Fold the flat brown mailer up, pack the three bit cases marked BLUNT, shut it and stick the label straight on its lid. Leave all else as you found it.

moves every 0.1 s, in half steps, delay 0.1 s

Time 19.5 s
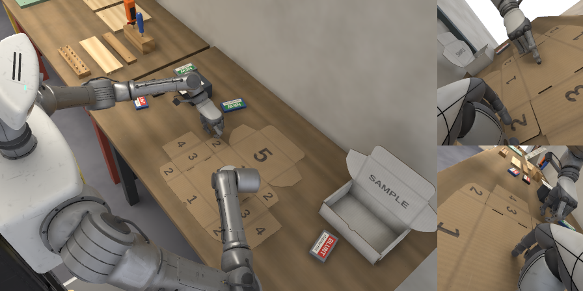C550 R512788437500600501461499592066t509494634i516606635m507547580r489543571e515734327 L500786500511599489429515569010t517468622i518430623m507453580r489456571e401725489

R500516496 L502530498
Rt501506501 L504534496
L507520492
L507506492500500500500
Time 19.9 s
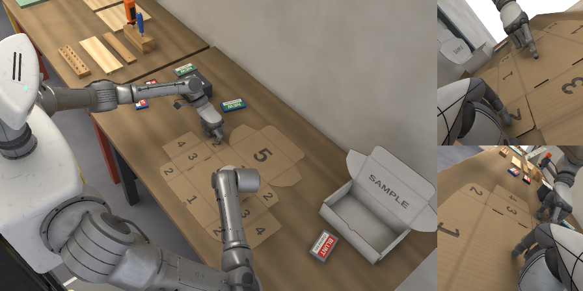C550 R512788437500600501461499592066t509495634i516606635m507547580r489543571e515734327 L501791499511599489429516569010t517468622i518430623m507453580r489456571e403726488

Rt501507501 L505500490498500498500
L505498492493500491500
L502496498485500483500
L498494502477500478500
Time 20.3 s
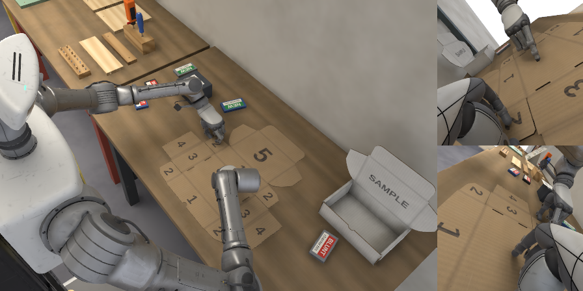C550 R512788437500600501461499592066t509495634i516606635m507547580r489543571e515734327 L502791498515598486430521568012t516470622i518430623m507453580r489456571e403727487

Rt501508501 L496490502474500474500t500498500
L498484500477500476500
L500474496485500483500
L505466490491500491500t501496499
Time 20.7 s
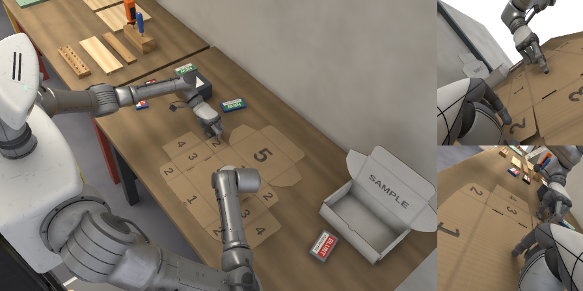C550 R512788437500600501461499592066t509494633i516606635m507547580r489543571e515734327 L502788498531590470436543563013t516471623i518430623m507453580r489456571e403728486

Rt501509502 L509462487t501495499
L507474490502500504500t501493499
L496496504509500511500
Rt501510502 L489520513515500515500t501493499
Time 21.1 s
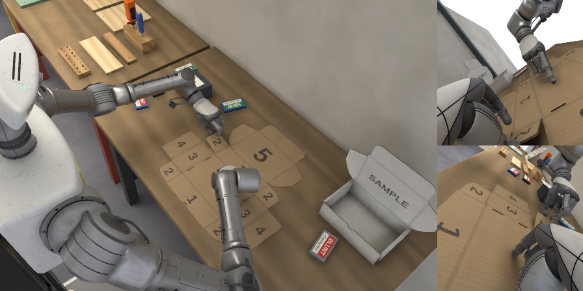C550 R512788437500600501461499592066t509495634i516606635m507547580r489543571e515734327 L502782497532590469436544562012t516470623i518430623m507453580r489456571e401729486

L489540515517500517500t501498499
L496540506513500515500t500502500
L507524492509500509500
L511498485500500498500
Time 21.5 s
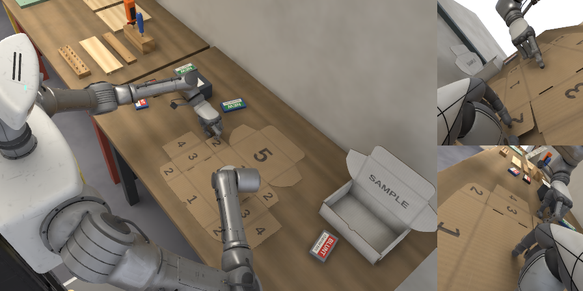C550 R512788437500600501461499592066t510495634i516607635m507547580r489543571e515734327 L501789499522595478432531566008t517466622i518430623m507453580r489456571e402728487

L509474489491500489500
L507458488487500487500
Rt502510501 L513452483491500489500t500499500e489498507
Ri500499500 L522452473496500496500e493494508
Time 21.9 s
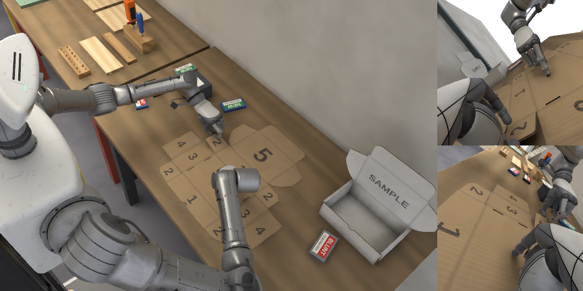C550 R512788437500600501461499592066t510495634i516607635m507547580r489543571e515734327 L503783496528592473434539564012t516470622i518430623m507453580r489456571e402728486

L528458464502500502500t501497500
L535468456506500506500
R498516496502500502500 L539484448509500511500t501495500
Ri500498501 L544504445511500513500
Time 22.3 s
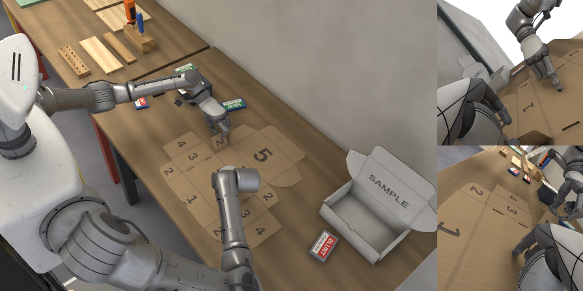C550 R512788437500600501461499592066t510495633i516607635m507547580r489543571e515734327 L508775489526594475433535565011t516469622i518430623m507453580r489456571e401727488

Rt502511502 L541518449511500513500
L537524452507500509500
R498516498 L533526458
L526526464
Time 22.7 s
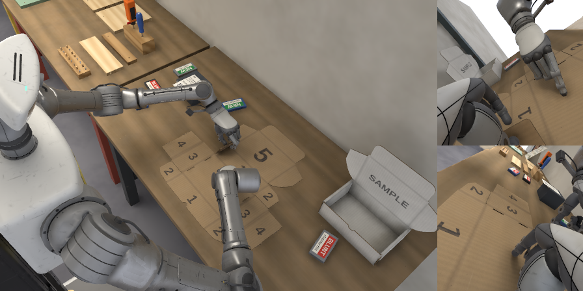C550 R512788436500600501461499592066t510495634i516607636m507547580r489543571e515734327 L517779479518597482431526567009t517467622i518430623m507453580r489456571e408727484

Rt502511502 L522530469
Ri500497500 L518532477
L513534485t500500499
L502510496504498502500
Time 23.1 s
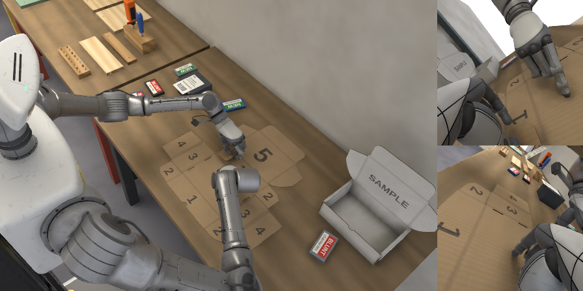C550 R512788437500600501462499592066t510495634i516607635m507547580r489543571e515734327 L521786473518597482431526567009t517467622i518430623m507453580r489456571e414729479

L489472509508500505500t500501500
L472450534511500511500
L454456559515500517500t500502501
Ri500496501 L437470544513500515500
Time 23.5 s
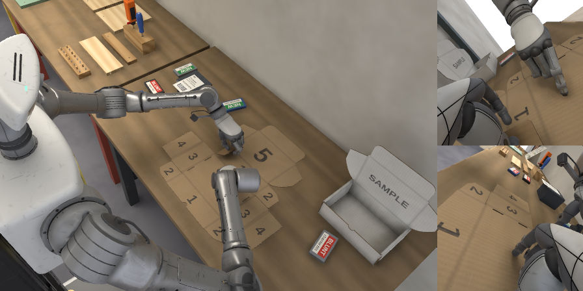C550 R512788437500600501462499592066t510495634i516607635m507547580r489543571e515734327 L517781477512599488429517568009t517467622i518430623m507453580r489456571e412728482

L424484499
L414494464500500500500
Rt502512502 L409500456
Ri500496501 L408502462496500500500
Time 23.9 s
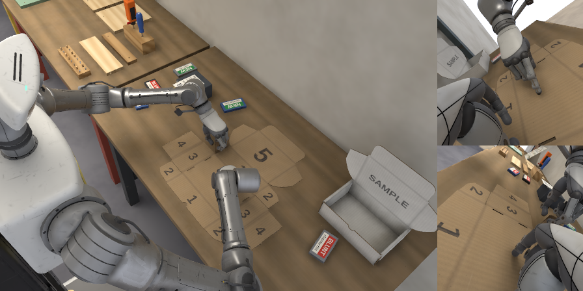C550 R512788437500600501462499592066t510495634i516607635m507547580r489543571e515734327 L498777476509599493428511569010t517469622i518430623m507453580r489456571e392730488

L406506468
L406508472496502498500
L404510474496502498500
L405512476
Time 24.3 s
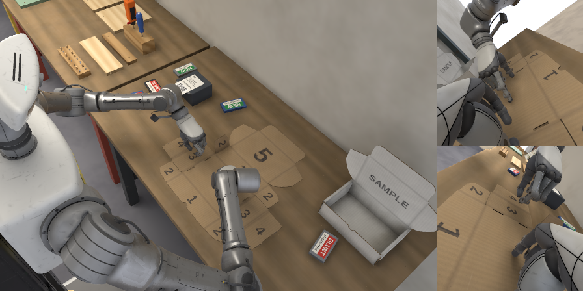C550 R512788437500600501462499592066t509495634i516607635m507547580r489543571e515734327 L480779471510599492429513569010t517469622i518430623m507453580r489456571e375733488

L405512478496500500500
L413522480
Ri500496501 L427542483
L451542489498500500500
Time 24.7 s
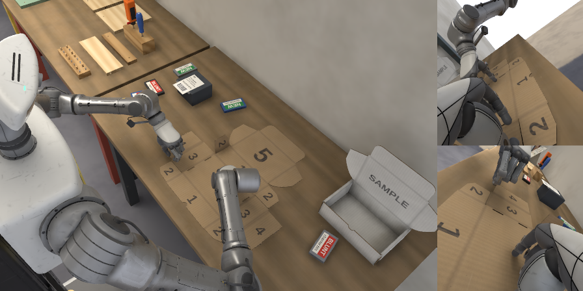C550 R512788437500600501461499592066t509495634i516607635m507547580r489543571e515734327 L459784466511599490429515569010t517469622i518430623m507453580r489456571e351733484

L478522495
Rt502513502
L502500498
hold
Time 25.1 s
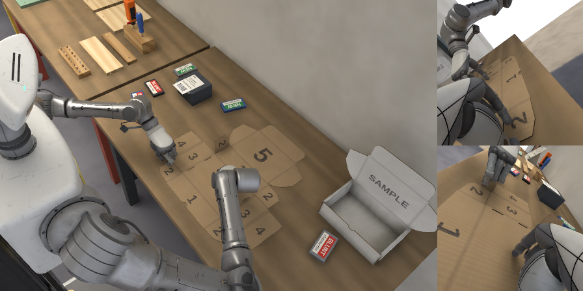C550 R512788437500600501462499592066t509495634i516606635m507547580r489543571e515734327 L456787465511599489429516569010t517469622i518430623m507453580r489456571e348733483

Ri501495501
L500502500
L502514500500502500500
L502526498
L504522496
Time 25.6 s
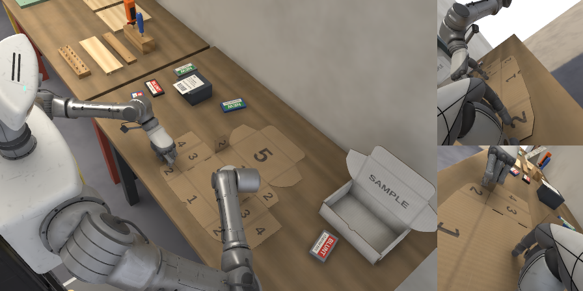C550 R512788437500600501462499592066t509495634i516606635m507547580r489543571e515734327 L456788465511599489429516569010t517469622i518430623m507453580r489456571e349734483

L504510494
L505502492500500498500
L507500490496500496500
L502498494489500489500
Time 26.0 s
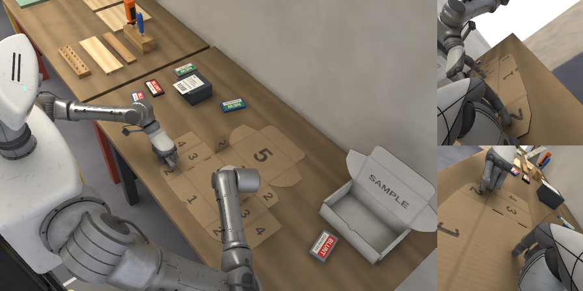C550 R512788437500600501462499592066t509495634i516606635m507547580r489543571e515734327 L457791464512599489430516569011t517469622i518430623m507453580r489456571e350735482

L498496500481500481500
Rt502514502i500495502 L496494502476500476500t500499500
L498488502476500474500t500498500
L500478498479500479500
